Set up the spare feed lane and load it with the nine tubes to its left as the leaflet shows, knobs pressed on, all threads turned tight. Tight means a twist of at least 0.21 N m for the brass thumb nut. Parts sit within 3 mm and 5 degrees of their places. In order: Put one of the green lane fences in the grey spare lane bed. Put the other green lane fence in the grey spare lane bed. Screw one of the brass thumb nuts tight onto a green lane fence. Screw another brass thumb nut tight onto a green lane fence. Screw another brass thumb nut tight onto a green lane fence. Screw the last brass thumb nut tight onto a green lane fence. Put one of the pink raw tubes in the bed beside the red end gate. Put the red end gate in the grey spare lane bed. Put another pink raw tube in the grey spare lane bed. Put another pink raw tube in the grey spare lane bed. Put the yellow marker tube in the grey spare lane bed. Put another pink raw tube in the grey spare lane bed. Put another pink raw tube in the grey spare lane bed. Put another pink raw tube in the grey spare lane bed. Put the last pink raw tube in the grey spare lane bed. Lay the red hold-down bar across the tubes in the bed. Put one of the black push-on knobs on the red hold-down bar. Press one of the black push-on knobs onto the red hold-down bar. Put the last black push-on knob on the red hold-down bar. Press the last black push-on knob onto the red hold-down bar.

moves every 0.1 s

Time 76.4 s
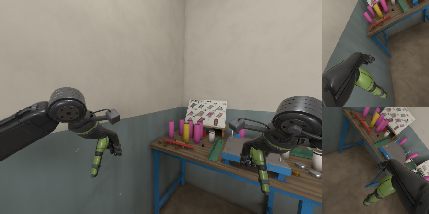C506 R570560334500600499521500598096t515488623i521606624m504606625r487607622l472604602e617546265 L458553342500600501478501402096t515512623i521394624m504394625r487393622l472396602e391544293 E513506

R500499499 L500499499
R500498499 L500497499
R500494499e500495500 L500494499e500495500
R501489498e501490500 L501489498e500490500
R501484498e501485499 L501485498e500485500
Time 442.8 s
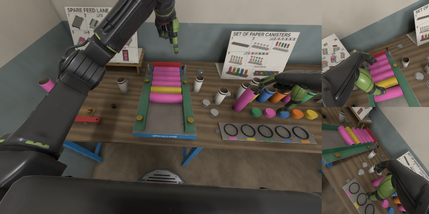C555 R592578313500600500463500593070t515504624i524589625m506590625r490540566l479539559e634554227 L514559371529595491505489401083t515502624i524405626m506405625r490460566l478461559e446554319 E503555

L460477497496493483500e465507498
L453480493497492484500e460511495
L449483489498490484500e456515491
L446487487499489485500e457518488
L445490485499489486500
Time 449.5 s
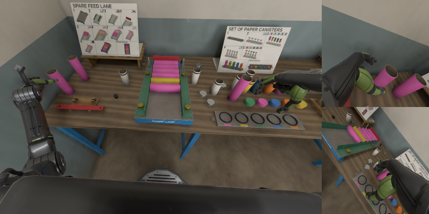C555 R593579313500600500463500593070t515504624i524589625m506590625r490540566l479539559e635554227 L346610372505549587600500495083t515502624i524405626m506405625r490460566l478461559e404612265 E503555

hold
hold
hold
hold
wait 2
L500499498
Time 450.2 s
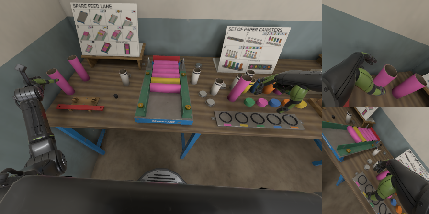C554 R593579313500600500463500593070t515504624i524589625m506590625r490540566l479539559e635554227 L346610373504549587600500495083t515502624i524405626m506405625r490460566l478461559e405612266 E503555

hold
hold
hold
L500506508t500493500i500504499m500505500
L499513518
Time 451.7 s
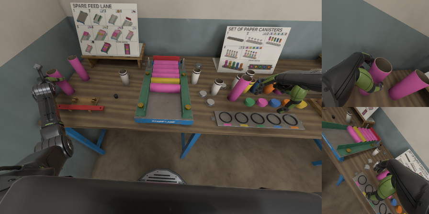C554 R593579313500600500463500593070t515504624i524589625m506590625r490540566l479539559e635554227 L347619387504549587600500495051t515488624i524421626m506421625r490460566l478461559e408607279 E503555

Lt501489499i499504499m500503499r500500498l501500499
Lt501482498i499508499m500505499r500500497l501500497
Lt501482497i499508499m500507498r500500497
Lt501482497i499510499m500509498r500500497l500500497
L500496499r500500497
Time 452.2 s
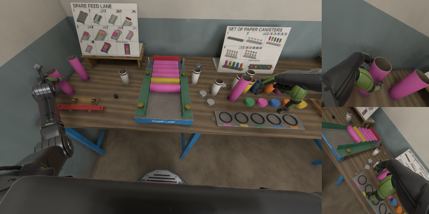C555 R593579313500600500463500593070t515504624i524589625m506590625r490540566l479539559e635554227 L347619387504549587600499495047t515484624i524422625m506421625r490460562l479460556e408607279 E503555

L500485500499501501500r500500497l500500498e494496499
L503472500498502503500r500500497l501499498e491494499
L514462499496505507500
L527458500493508510500r500499498l500499498
L537462501492510512500
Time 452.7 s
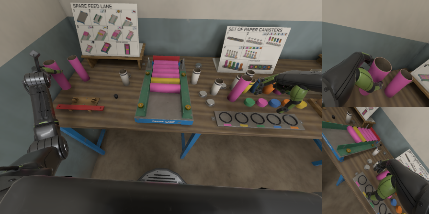C554 R593579313500600500463500593070t515504624i524589625m506590625r490540566l479539559e635554227 L355603387505557582598511486047t515484624i523423625m506421625r490459558l479459553e405606278 E503555

L544468501493511513500
L549476501493511513500r500499498l500499499
L551479502493510512500e501500501
L552483503493510512500e501499504
L552486504493510512500r499498499l500500499
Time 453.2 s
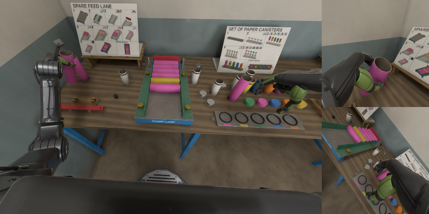C555 R593579313500600500463500593070t515504624i524589625m506590625r490540566l479539559e635554227 L382592388505569572589530465047t515484624i523423625m506421625r490458556l478458551e406606278 E503555

L553490505493511512500
L553492505493511512500
L553495506492510512500
L553499507492510513500e511495515
L553502507492510513500e512495515
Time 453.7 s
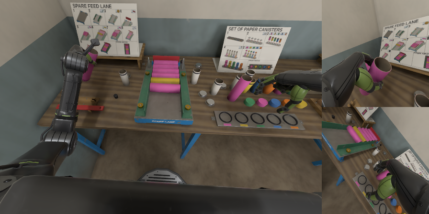C555 R592579313500600500463500593070t515504624i524589625m506590625r490540566l479539559e635554227 L411590392500579561571543444047t515484624i523423625m506421625r490457556l478458551e411605284 E503555

L553505506491510513500e516496516
L552507505491509513500e519496517
L552508503491509512500
L553509500491509511500
L552510496491509512500
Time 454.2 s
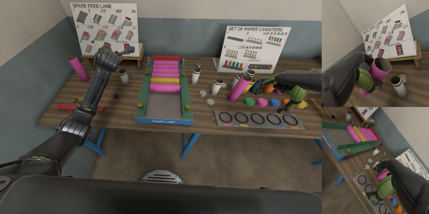C555 R592579313500600500463500593070t515504624i524589625m506590625r490540566l479539559e635554227 L440595393489587547549546426047t515484624i523423625m506421625r490457556l478458551e422603293 E503555

L552510492491508512500
L551509489492507511500
L550508486492506510500e525497509
L549508482492506509500t500483497i500509499e525496508
L548506479492506509500e527497507
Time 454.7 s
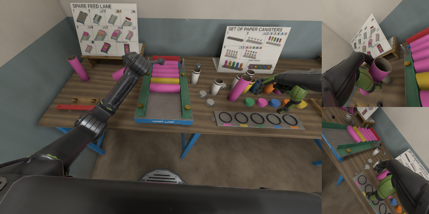C555 R592579313500600500463500593070t515504624i524589625m506590625r490540566l479539559e635554227 L465600387477590536532542415047t515484624i524423625m506421625r490457556l478458551e436603298 E503555

L548505477492506509500
L547505476493505509500
L547504474493505509500
L546504473493505509500e531494503
L545504472492505509500e525487508
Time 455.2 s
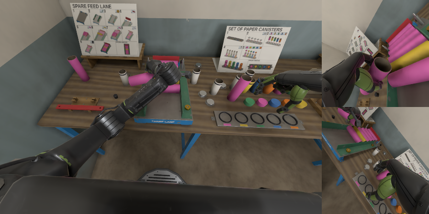C555 R592579313500600500463500593070t515504624i524589625m506590625r490540566l479539559e634554227 L493604372463589526514533407047t515484624i524423625m506421625r490457556l478458551e452601300 E503555

L544505471492506509500e522480513
L543507471492506509500e522476513
L539510472491506510500e524476511
L534513475491507511500e524477509
L521516483493506508500e515484506
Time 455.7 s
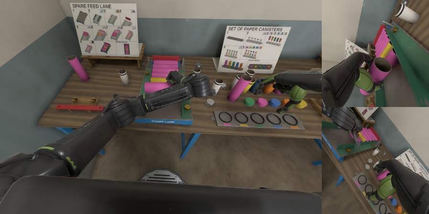C555 R592579313500600500463500593070t515504624i524589625m506590625r490540566l479539559e634554227 L513609358449584519499521402047t515484624i524423625m506421625r490457556l478458551e464589306 E503555

L508515491495504505500e506491503
L500509496e502497501
hold
hold
hold
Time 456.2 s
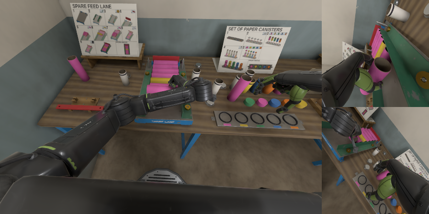C555 R592579313500600500463500593070t515504624i524589625m506590625r490540566l479539559e634554227 L515613356446582517495516402047t515484624i524423625m506421625r490457556l478458551e465587307 E503555

hold
hold
hold
L498499499
hold
Lt502483497
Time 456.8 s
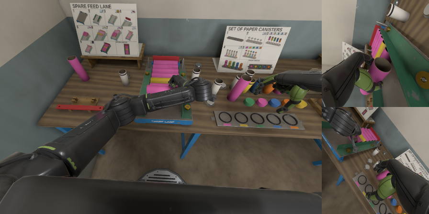C555 R592579313500600500463500593070t515504624i524589625m506590625r490540566l479539559e634554227 L515613356446583517495516402047t515484624i524423625m506421625r490457556l478458551e465588307 E503555

hold
hold
L499498499501500500500
L499498499504500499500e498497502
L499498499506501498500e495496504
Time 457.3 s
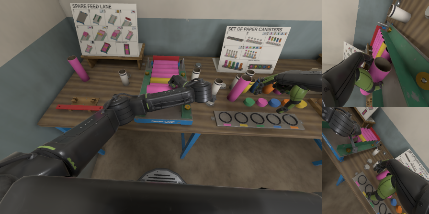C555 R592579313500600500463500593070t515504624i524589625m506590625r490540566l479539559e634554227 L515613356447582520495520402047t516484624i524423625m506421625r490457556l478458551e464587307 E503555

L499498499506501498500
L499499498504500498500e498497502
L499502498
L499504499
L499505499e501498501
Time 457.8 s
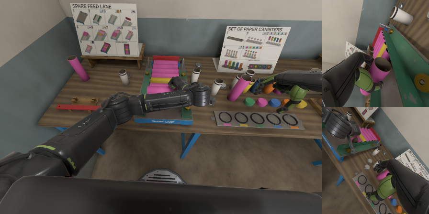C555 R592579313500600500463500593070t515504624i524589625m506590625r490540566l479539559e634554227 L515614356449582524495525403047t516484624i524423625m506421625r490457556l478458551e462587308 E503555

L499504499e500496502
L498504499e500498501
L499504498e501500500
L499504498e501500500
L499504499e501499500
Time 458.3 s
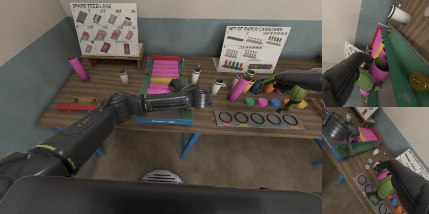C555 R592578313500600500463500593070t515504624i524589625m506590625r490540566l479539559e634554227 L515617356449582524495525403047t516484624i524423625m506421625r490457556l478458551e462586309 E503555

L499505499e501498500
L499505499e501498500
L499504499e501499500
L499504498e501499500
L499504498e501499500
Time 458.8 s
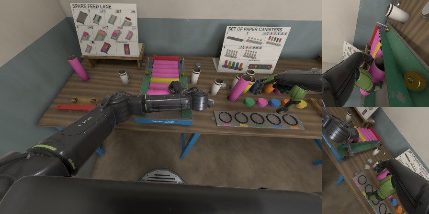C555 R592579313500600500463500593070t515504624i524589625m506590625r490540566l479539559e634554227 L515621355449582524495525403047t516484624i524423625m506421625r490457556l478458551e462585309 E503555

L499504499e501500500
L499505499
L499505498
L499504498
L499504498
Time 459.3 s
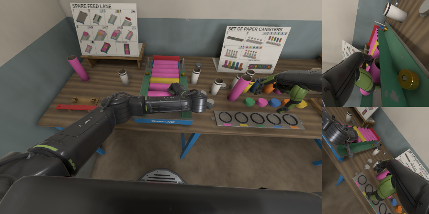C555 R592579313500600500463500593070t515504624i524589625m506590625r490540566l479539559e634554227 L515624355449582524495525403047t516484624i524423625m506421625r490457556l478458551e462586308 E503555

L499504498
L499504498
L499502499
hold
L499499499
hold
Lt500485498i499507499m500508499
Lt500494500i500503500m500503500
Lt500501500i500499500m500499500
Lt500503500i500497500m500497500
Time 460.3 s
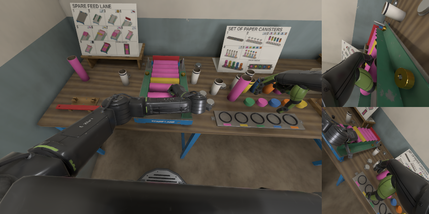C555 R592579313500600500463500593070t515504624i524589625m506590625r490540566l479539559e634554227 L515626355449582524495525403049t515485624i524422626m506421625r490457556l478458551e462587308 E503555

Lt500504500i500496500m500495500
Lt500514500i500485500m500486500r500502504l500501503
Lt500515500i500485500m500487500r500501504
Lr500502507l501502505
Lt501509500r500500504l500500503
